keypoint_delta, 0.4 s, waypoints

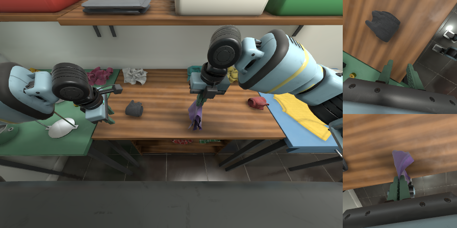R 110 333 292, -6 100 7, 100 6 0, 3. L -249 390 264, -1 99 17, 27 17 -95, 35. Base. Head 0 54. Camera 1270, 0 81 58, 100 0 0

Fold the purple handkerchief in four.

R561500502494500495485501495 L500500500 E500500
